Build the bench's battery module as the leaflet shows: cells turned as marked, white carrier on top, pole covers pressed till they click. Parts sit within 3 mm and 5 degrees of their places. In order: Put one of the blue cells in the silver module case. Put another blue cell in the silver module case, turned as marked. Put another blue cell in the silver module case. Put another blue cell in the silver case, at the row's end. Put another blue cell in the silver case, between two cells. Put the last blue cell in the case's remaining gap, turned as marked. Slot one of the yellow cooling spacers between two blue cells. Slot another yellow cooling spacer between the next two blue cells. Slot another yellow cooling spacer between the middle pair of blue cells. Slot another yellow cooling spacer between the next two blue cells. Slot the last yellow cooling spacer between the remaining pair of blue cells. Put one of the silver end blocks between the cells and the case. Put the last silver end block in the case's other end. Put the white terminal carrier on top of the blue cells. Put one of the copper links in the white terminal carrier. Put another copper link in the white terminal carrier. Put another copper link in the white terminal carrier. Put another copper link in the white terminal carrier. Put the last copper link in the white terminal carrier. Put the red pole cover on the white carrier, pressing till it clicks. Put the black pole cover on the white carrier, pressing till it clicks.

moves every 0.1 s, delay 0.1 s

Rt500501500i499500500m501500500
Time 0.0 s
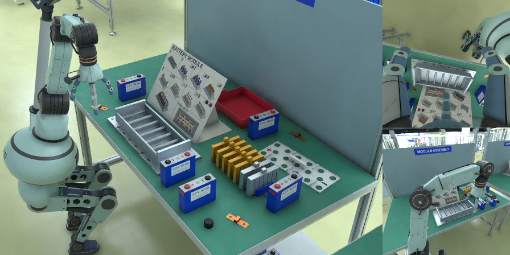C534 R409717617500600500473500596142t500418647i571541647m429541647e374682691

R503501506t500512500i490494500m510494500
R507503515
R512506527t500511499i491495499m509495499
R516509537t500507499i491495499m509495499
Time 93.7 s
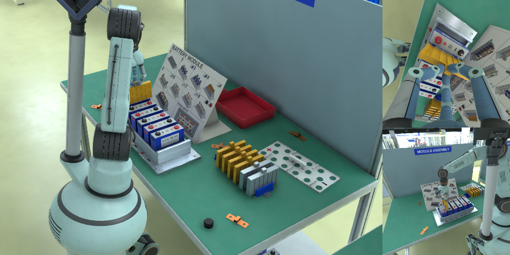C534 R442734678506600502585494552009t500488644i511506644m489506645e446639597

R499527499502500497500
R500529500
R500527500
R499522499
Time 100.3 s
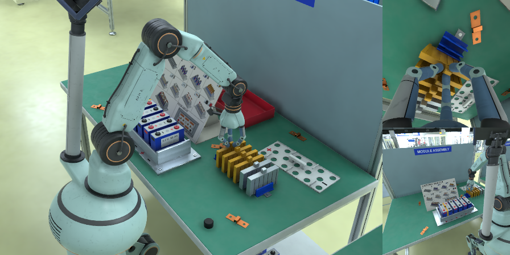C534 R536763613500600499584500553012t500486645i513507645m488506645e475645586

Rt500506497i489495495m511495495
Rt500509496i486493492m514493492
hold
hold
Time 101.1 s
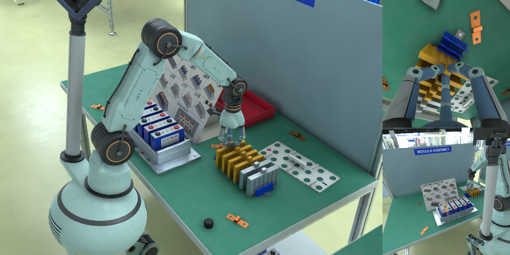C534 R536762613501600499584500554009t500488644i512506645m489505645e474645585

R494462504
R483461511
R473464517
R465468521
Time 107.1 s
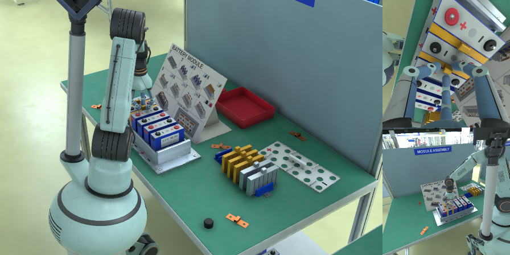C534 R450753667503600499584498554025t500480646i518510646m482510646e449640597

R519473488t500505498i493496497m506496497
R530477481t500499501i501501501m499500501
R539482475t500504499i495497498m505497498
R543488472t500496502i505503503m496503503
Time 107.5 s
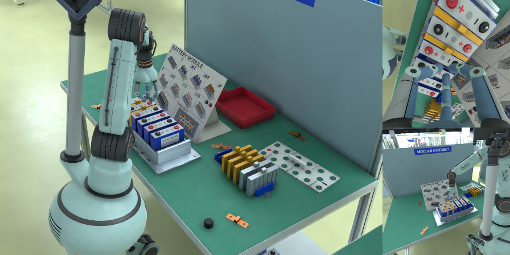C534 R458742661503600499584498554012t500485644i511507644m488507644e449637587

R544493471
R544497472499500500500t500496502m495503503
R545500472
R545502471
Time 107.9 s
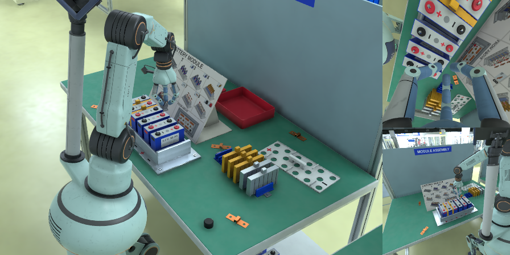C534 R477739649502600499584499554020t500481646i515509646m485509646e450635577

R545504470
R545505471
R545506471
R545508471500500500500
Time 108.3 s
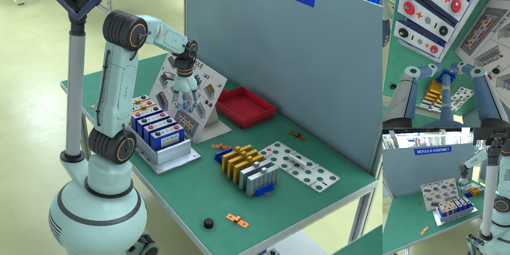C534 R496740636501600499584499554021t500481647i516509647m484509647e450635575

R545509471
R545510471
R545512471
R544514471
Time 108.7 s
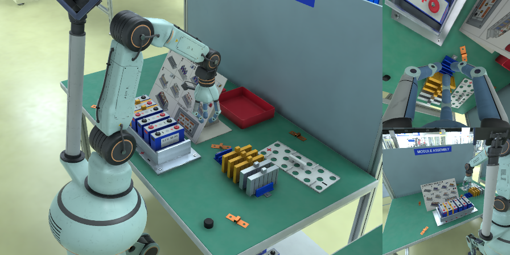C534 R515743623500600500584500554021t500481647i516509647m484509647e455636578

R543515472
R540516475
R535517478
R525517483
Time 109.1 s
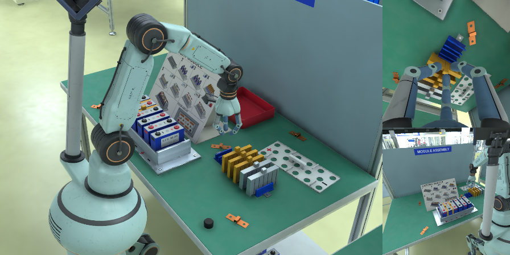C534 R533749610500600500584500554021t500481647i516509647m484509647e466640581

R516515490
R508510495
hold
hold
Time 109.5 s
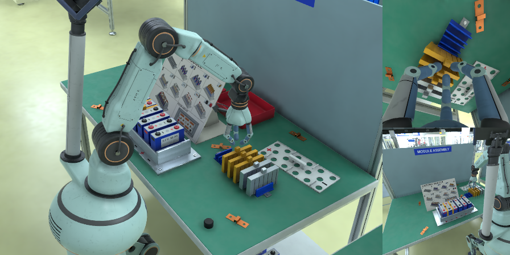C534 R541755605501600500584500554021t500481647i516509647m484509647e473643582

hold
R499506501500501501500
R499511501
R500512500
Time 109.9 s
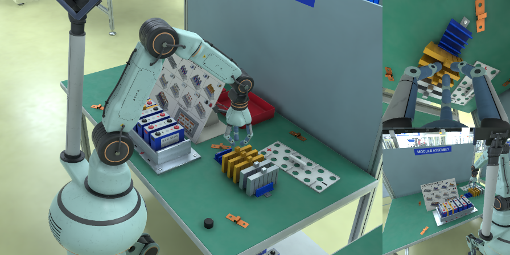C534 R541756605500600500584500554021t500481647i516509647m484509647e474644582

R500511500t500501500i499500500m501499500
R499511500t500505498i495497497m506497497
R500511500t500501500i499500500m501500500
R500507500t500505498i494496497m506497497
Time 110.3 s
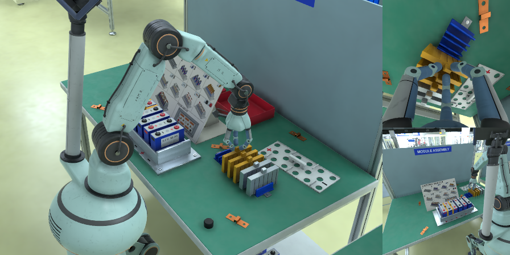C534 R541761605500600500585500553019t500482646i515509646m485509646e476645583

Rt500508497i490494495m510494495
Rt500511495i486492492m514492492
Rt500505497i491495495m509495495
Rt500507496i487494493m513494493
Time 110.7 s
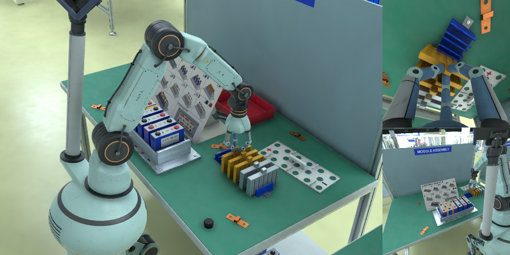C534 R541763605500600500585500553010t500488645i512506644m488506645e477646583

hold
hold
R500490500
R500479500
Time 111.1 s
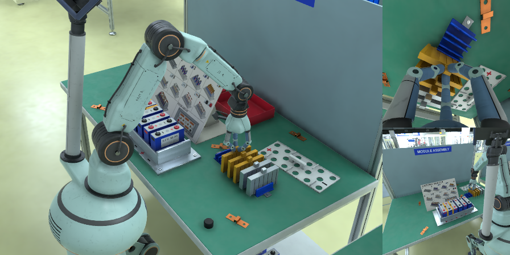C534 R541763605500600500585500553009t500488644i512505644m489505644e477646583

R498469501
R494462503m513495493
R485461509
R476464515
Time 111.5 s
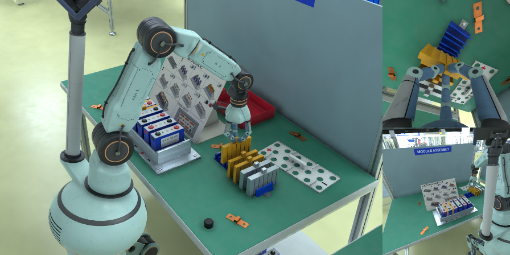C534 R540753605500600500585500553009t500488644i512505644m489505644e470642581

R467468519
R462472522
R460477523
R458481525
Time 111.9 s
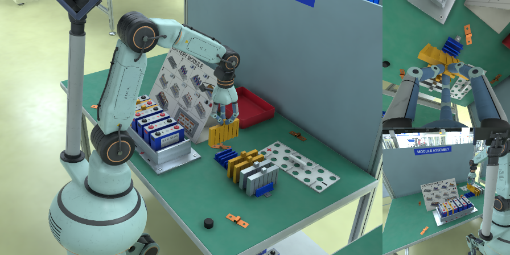C534 R526736614501600499585499553009t500488644i512505644m489505644e457636577

R457484525
R456486525501500501500
R455488526
R454490526
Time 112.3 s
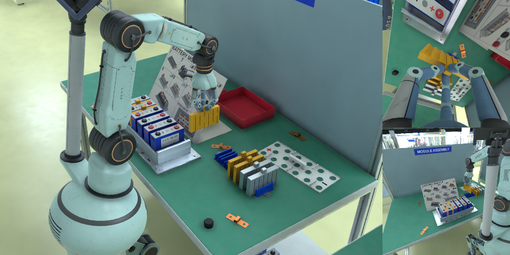C534 R508729625501600500585499553009t500488644i512505644m489505644e447634572

R455492526
R454494527501500501500
R454496527
R454498527i487496493
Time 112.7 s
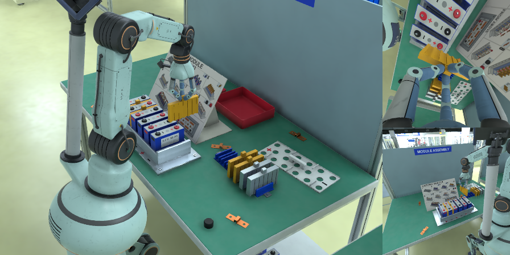C534 R488725637502600500585499553009t500488644i512505644m489505644e444633567

R454501527
R455504527
R458509525m513496493
R463514521t500506497
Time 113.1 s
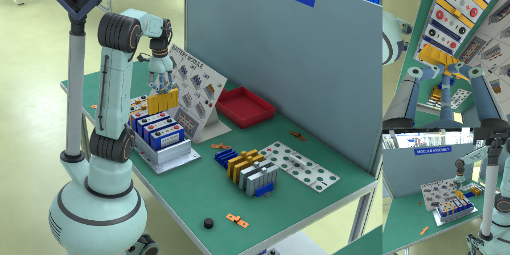C534 R471724647502600500585498553009t500488644i512506644m489505644e447633569

R475517514m514496493
R487517508501500501500
R494511504
hold
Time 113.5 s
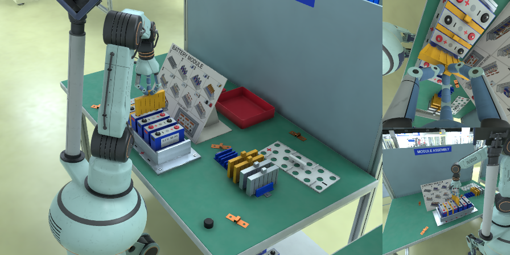C534 R457731655502600500585498553009t500488644i512506644m489506645e448634576

R500500499
hold
hold
hold
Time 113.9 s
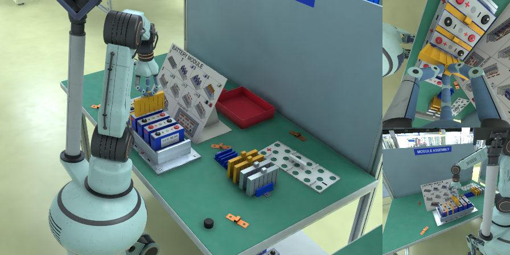C534 R457732655501600501585499553009t500488644i512506644m489506645e448634576

R499502499501501498500
R498505498503501496500
R497512498504500495500
R497520498503500495500
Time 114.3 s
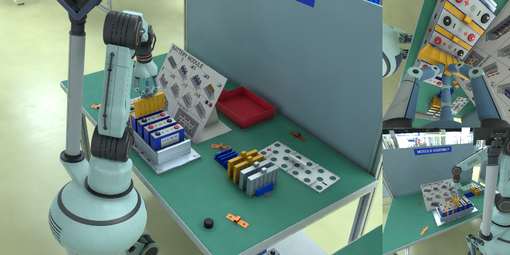C534 R457733655504600503585495552009t500488644i512506644m489506645e448634575

R499527499502500496500i486496493m514495492
R500529500
R500526500
R499521499
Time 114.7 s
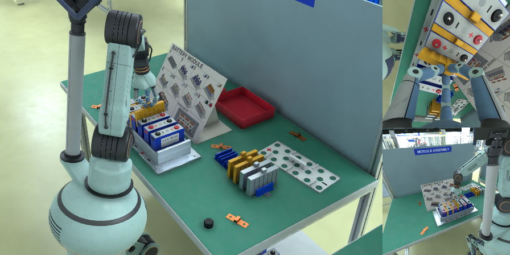C534 R456746655510599506585489552009t500488644i512506644m489506645e448635578

R497515498
R496510497m514496492
R498509498499500501500
R502508501498500503500
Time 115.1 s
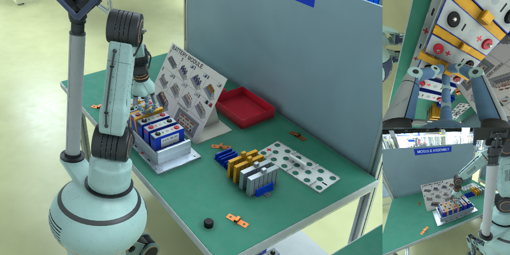C534 R455752654510599506585489552009t500488644i512506644m489506644e448636582

R505507504497500505500
R507506504497500506500
R505503503498500504500
hold
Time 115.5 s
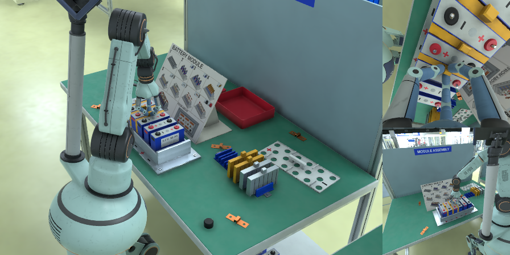C534 R457755655502600502585497552009t500488644i512506644m489506644e450637587

Rt500505498
hold
R500500500t500504498i489497494m511497494
Rt500501499i496499498m504499498
Rt500499500i501501500m499500500
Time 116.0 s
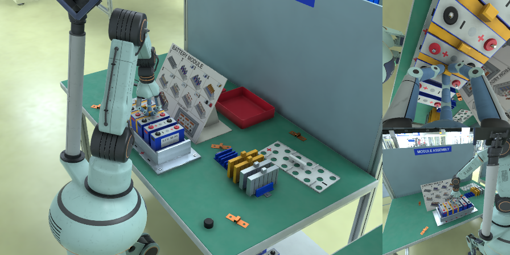C534 R457755655502600501585498552009t500488644i512506644m489506644e450637588

Rt500497500i503502500m497502500
Rt500495500i504502500m496502500
Rt500492501i506504501m493505501
Rt500493502i506504502
Rt500494502
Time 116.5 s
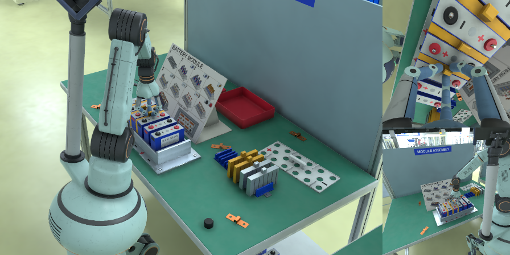C534 R457755655502600501585498552019t500483644i516508645m484508645e450637588

Rm498502501
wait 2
R500499500
R500497500t500504500i496498500m504498500
R501490500t500503499i496498499m504498499
